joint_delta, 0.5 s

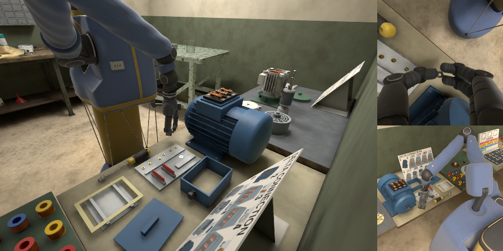R joints 121 14 -121 130 -54 10 67, 526 16 50, 0 0 -100, -68 73 0, 5, tips 0 -16 159, 15 9 159, -15 15 160. Torso joints 507. Camera 1155 -418 534, -65 57 -51, 65 76 2

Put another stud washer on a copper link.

R597524542468482639326495t500503499i500500500m500496498 T499
